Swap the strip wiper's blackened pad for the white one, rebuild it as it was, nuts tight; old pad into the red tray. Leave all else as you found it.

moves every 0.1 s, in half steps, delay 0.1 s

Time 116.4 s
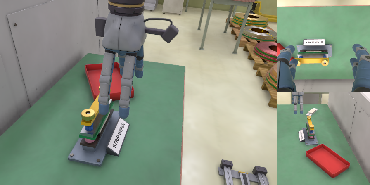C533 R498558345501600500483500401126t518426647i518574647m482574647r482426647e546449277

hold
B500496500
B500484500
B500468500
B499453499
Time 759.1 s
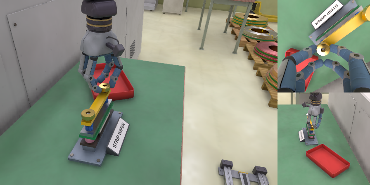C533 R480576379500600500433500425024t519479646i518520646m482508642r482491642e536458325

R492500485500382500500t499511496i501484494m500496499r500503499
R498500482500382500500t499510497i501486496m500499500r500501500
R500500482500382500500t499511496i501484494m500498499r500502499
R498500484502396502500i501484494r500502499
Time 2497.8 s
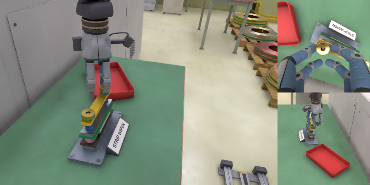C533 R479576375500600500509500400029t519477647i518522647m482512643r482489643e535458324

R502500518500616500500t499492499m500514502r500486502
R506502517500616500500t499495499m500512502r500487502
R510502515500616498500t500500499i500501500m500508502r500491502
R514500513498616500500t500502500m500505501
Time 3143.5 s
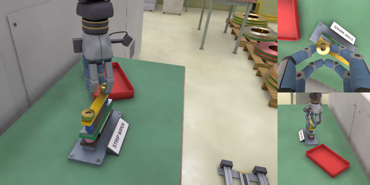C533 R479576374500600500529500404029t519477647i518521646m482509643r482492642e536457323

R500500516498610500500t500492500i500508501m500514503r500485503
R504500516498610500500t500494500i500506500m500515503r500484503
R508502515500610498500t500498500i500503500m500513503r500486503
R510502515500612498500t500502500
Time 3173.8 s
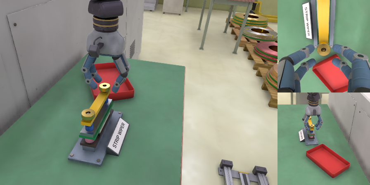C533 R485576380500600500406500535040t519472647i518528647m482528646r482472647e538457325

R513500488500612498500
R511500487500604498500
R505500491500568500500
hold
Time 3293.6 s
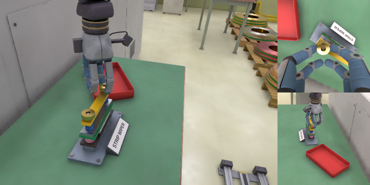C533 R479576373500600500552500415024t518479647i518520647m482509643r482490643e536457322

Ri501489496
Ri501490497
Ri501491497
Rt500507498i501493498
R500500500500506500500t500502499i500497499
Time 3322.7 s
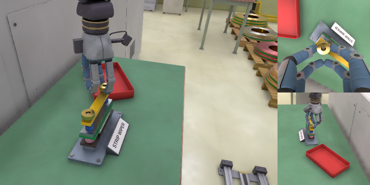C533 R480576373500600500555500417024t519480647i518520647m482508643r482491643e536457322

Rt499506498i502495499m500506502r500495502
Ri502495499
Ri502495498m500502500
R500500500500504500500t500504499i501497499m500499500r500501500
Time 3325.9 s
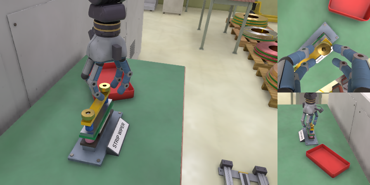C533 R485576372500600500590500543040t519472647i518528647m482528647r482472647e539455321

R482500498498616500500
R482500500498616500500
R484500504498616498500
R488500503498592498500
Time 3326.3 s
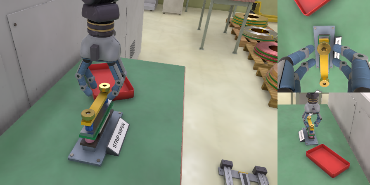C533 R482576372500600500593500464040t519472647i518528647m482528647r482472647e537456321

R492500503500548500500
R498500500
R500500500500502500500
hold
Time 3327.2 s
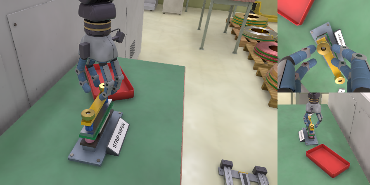C533 R481576372500600500583500444032t519476647i518524647m482524647r482475646e537456322

Rt500505500i500495500m500495500r500505500
Rm500495500r500505500
Rt500504499i500494498m500495499r500504499
Rt500508496i500487495m500490496r500509496
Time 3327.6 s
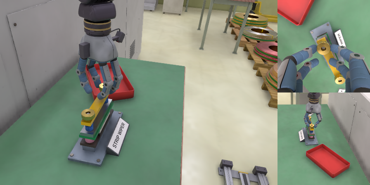C533 R481576372500600500583500444026t519479647i518522647m482518646r482481646e537456322

Rt500511495i500482493m500487494r500513494
Rr500511496
R502500500500494500500t500513496i500482494m500492498r500508498
R502500500500486500500
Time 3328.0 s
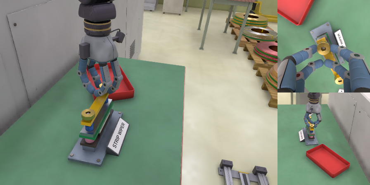C533 R481576372500600500584500446024t519480646i518520646m482507641r482493642e537456322

R504500498500470500500
R508500497502450500500
R512500497502424500500t500510497i500485495m500501500r500499500
R516500498500402500500t499508497i500488496m500503501r500498501
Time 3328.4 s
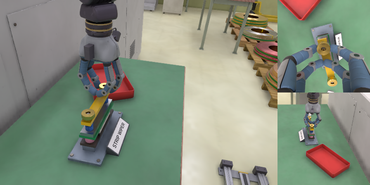C533 R482576371500600500597500476024t519480647i518520647m482506642r482493642e538456321

R516500500500388500500t499507498i500490497m500505502r500496502
R517500504500382500500t499507498i500490497m500505502r500495502
R515498506502382502500t499506498i500491497m500504501
R513498511500382502500
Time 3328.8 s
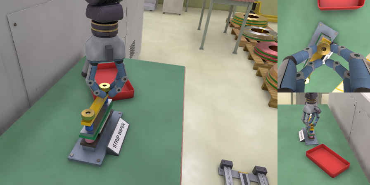C533 R486576372500600500585500553025t519480647i518521647m482511644r482488644e539455321

R512500513500380500500
R508500517502380500500t500507498i500487496m500499499r500502499
R506500517502380500500t500509497i500484495m500495498r500505498
R502500518502382500500t500510497i500483495m500494498r500506498
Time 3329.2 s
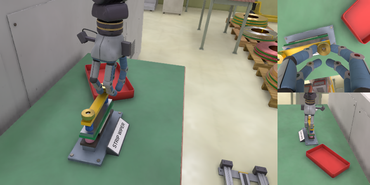C533 R488576375500600500529500596025t519480647i518521647m482512644r482488644e540455322

R500500516500382500500i500483494r500505498
R498500516500382500500i500485495m500498499r500502499
R492500515500380500500t499508498i500487496m500502501r500498501
R489500513502380500500t499507498i501490497m500505502r500495502
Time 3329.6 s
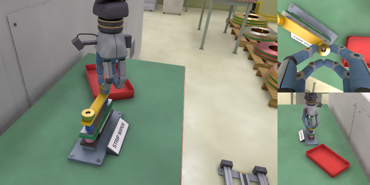C533 R486576378500600500441500580024t519480647i518520647m482507642r482492642e539456324

R489500511502380500500t499505498i501492497m500506502r500494502
R485500508502380500500t499504498i501493498m500506502r500494502
R483500506500380500500i501494499m500505502r500495502
R482500500500382500500i501493498m500502501r500498501
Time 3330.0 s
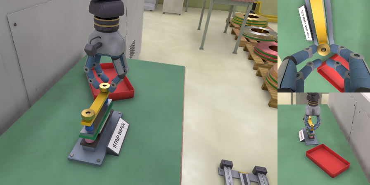C533 R484576380500600500401500510025t519479647i518521647m482514645r482486645e537458326

R482500498500382500500t500507498i501490497m500498499r500502499
R483500494502382502500t500510497i501487496m500494498r500506498
R485500490502380502500t500507498i501491497m500498499r500502499
R484498488502380502500t499508498i501490497m500498500r500502500
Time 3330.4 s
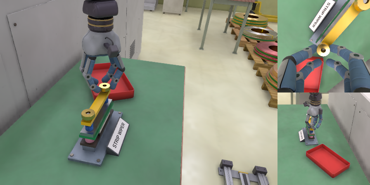C533 R480576379500600500425500434024t519479647i518520647m482511644r482489644e536458325

R488500485500382500500t499506498i501492497m500502500r500498500
R492500485500382500500t499507498i501491497m500501500r500499500
R496500482502382500500t499508497i501491497m500500499
R502500482502382500500t499507498i501493498m500501501r500499501
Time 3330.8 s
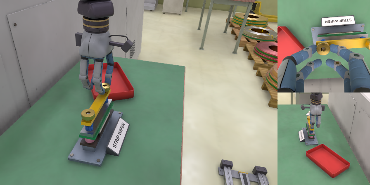C533 R479576376500600500498500400025t519479647i518520647m482512644r482487644e535458324

R502500484500394500500t500509498i501490497m500499500r500501500
R505500487500414500500t500507498i501492498m500501501r500499500
R503500492500444502500i501491498r500501500
R502500496500474500500t499506498i501492498m500502500r500498500
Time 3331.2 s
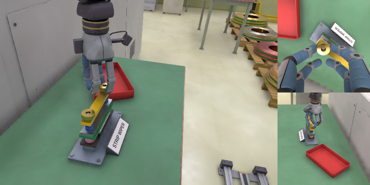C533 R480576373500600500555500417025t519479647i518520647m482512644r482487644e536457322

Ri501494498
Ri501494498m500502500
Ri501492498m500501500
R500500500500502500500t500503499i501496499m500499500
R500500500500508500500t501500500i500499500m500499500r500501500
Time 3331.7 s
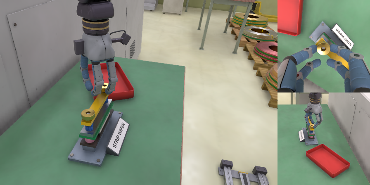C533 R480576373500600500558500418025t518479647i518520647m482514644r482486644e536457322

R498500502500520500500t500499500i500501500m500499500r500501500
R496500504500536500500m500501500r500499500
R497500508500560500500t500499500i500501500m500502500r500498500
R497500512500588500500i500501500m500503500r500497500
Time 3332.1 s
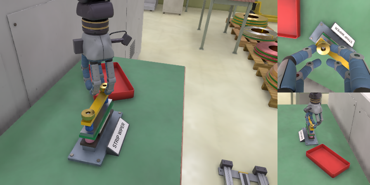C533 R479576374500600500542500409028t518478647i518522647m482514644r482486644e536457323

R500500516498608500500t500495500i500505500m500506501r500494501
R500500518498616500500t500493499i500507499m500511501r500490501
R504500518500618500500t500495499m500511501r500490501
R508500515500618500500t500499499m500508501r500492501
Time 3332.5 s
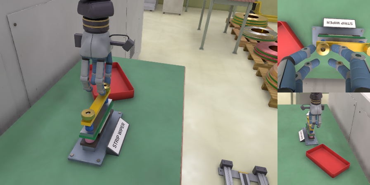C533 R479576377500600500469500405038t519472647i518526647m482521645r482479645e535458325

R512500515500618500500i500501500m500505501
R514500513498618500500t500501500
R515502508498618500500
R519500504498618500500
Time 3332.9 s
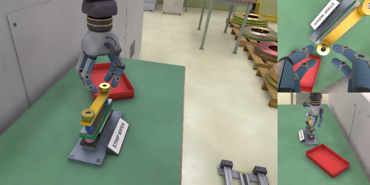C533 R481576380500600500409500459040t519472646i518528646m482527646r482473646e536458326

R518500500498618498500
R518500498500618498500
R515502494500618500500
R515500490500616500500
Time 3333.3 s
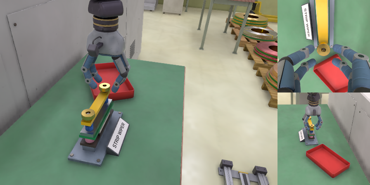C533 R485576380500600500404500529040t519472646i518528646m482528646r482473646e538457325

R513500488498618500500
R511500487498618500500
R507500487500594500500
R503500492500548500500
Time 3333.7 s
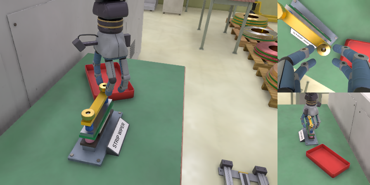C533 R488576377500600500465500594040t519472646i518528646m482528646r482473646e540456323

R500500498500514500500
hold
hold
Rt500503500i500497500m500497500r500502500
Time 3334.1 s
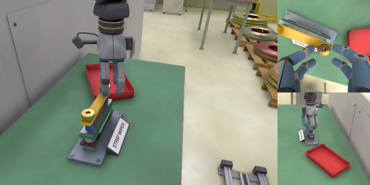C533 R488576377500600500477500597040t519472646i518528646m482528646r482473646e540455323

Rt500507500i500493500m500494500r500506500
Rt500505500i500490500
Rt500504500i500495500
Rt500504500i500495500m500496500r500504500
Rt500504500i500501499m500496500r500504500
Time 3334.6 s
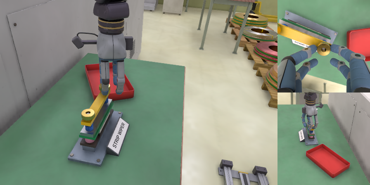C533 R488576377500600500477500597028t519478646i518522647m482522646r482478646e540455323

Rt500503499i500493498m500495499r500504499
Rt500507497i500486495m500490496r500509496
Rt500510496i500481494m500486495r500513495
Rm500489496
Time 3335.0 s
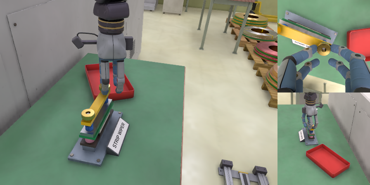C533 R488576377500600500477500597025t519480646i518521646m482517645r482483645e540455323

R500498500500494500500t500511497i500481494m500492498r500508498
R500498502500486500500t500511496m500497499
R498500504500468500500
R497500506500450500500i500482494r500501500
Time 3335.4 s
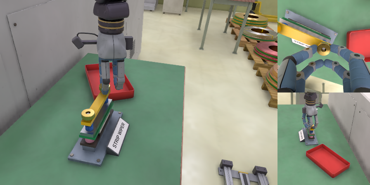C533 R488576377500600500473500596024t519480646i518520647m482507642r482493642e540455323

R495500509500428500500t499510497i500483494m500499500
R493500511500408500500t499509497i500485495m500501500r500499500
R491500511502396500500t499508497i500486495
R487500508502394500500m500502501r500498501
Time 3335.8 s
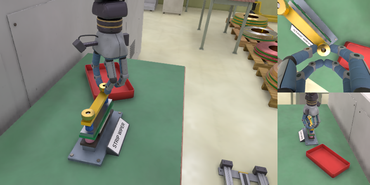C533 R486576379500600500426500567024t519480646i518520647m482507642r482493642e539457325

R485498508502392500500i500487496m500502501r500498501
R485498508500392500500i500486495m500501500r500499500
R484500500500392500500t499510497i501484495m500498500r500501500
R484500500500392502500m500497499r500503499
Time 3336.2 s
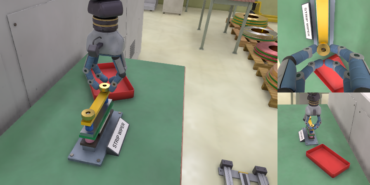C533 R483576380500600500400500499024t520480646i518519646m482509643r482491643e537458326

R484500498502392502500t499512496i501483494m500496499r500504499
R485500494502394500500t499511496i501484494m500498499r500502499
R487498491502394500500t499510497i501486495m500500499r500499500
R488500487500392500500t499509497i501487495m500502500
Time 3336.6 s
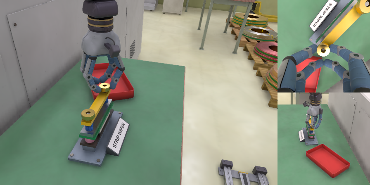C533 R481576379500600500421500439024t519480646i518519647m482507642r482493642e536458325

R492500485500392502500t499508497i501488496m500503501r500498501
R490500487502392502500i501489496r500498501
R498500484502392500500t499509497i501489497
R502500484500392500500t499511496i501485495m500498499r500502499
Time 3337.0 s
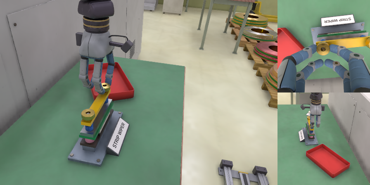C533 R479576376500600500493500400025t519479647i518520646m482509643r482491643e535458324

R502500484500402500500t499513496i501483494m500495498r500504498
R503500488500420500500i501483494r500505498
R503500492500446500500i501483494r500503499
R502500496500474500500t500512496i501484495m500499500r500501500
